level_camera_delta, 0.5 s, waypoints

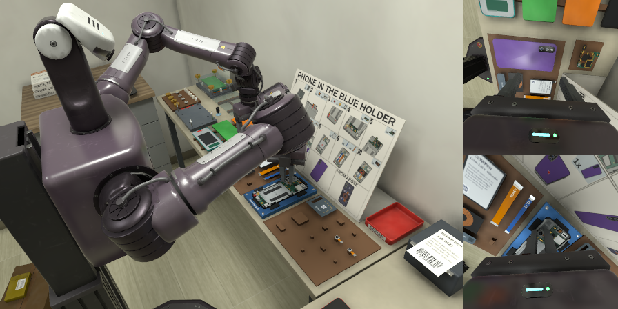R 96 689 804, 0 100 0, 95 0 -30, 13. L 3 626 984, 0 100 0, 89 0 46, 81. Base. Camera 723, -7 58 81, 99 11 0

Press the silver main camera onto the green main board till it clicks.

R493496503500500500500 L500500500 B500500500
